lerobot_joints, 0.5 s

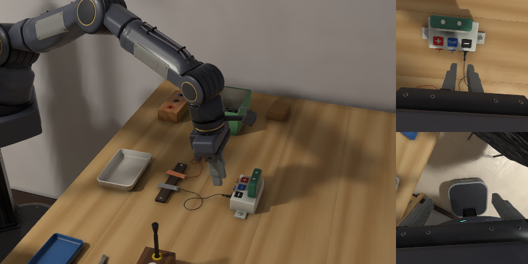R joints -41 37 -2 72 -14 85 43, 443 44 275, 0 0 -100, 0 -100 0, 110. L joints 32 54 2 40 -24 66 25, 588 579 65, 11 14 -98, 78 -63 0, 18. Torso joints 457. Camera 1391 233 724, -80 29 -53, 35 94 0
{"right_j1.pos": -41.1, "right_j2.pos": 36.9, "right_j3.pos": -1.6, "right_j4.pos": 71.7, "right_j5.pos": -14.4, "right_j6.pos": 84.7, "right_j7.pos": 42.6, "right_grip.pos": 100, "left_j1.pos": 31.9, "left_j2.pos": 54.5, "left_j3.pos": 1.8, "left_j4.pos": 39.9, "left_j5.pos": -23.6, "left_j6.pos": 66.2, "left_j7.pos": 24.7, "left_grip.pos": 17, "t1.pos": 457.2}

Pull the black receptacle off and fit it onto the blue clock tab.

{"right_j1.pos": -41.1, "right_j2.pos": 36.9, "right_j3.pos": -1.6, "right_j4.pos": 71.7, "right_j5.pos": -14.4, "right_j6.pos": 84.7, "right_j7.pos": 42.7, "right_grip.pos": 100, "left_j1.pos": 32.6, "left_j2.pos": 60.8, "left_j3.pos": 1.7, "left_j4.pos": 33.2, "left_j5.pos": -23.3, "left_j6.pos": 66.3, "left_j7.pos": 23.8, "left_grip.pos": 17, "t1.pos": 457.2}
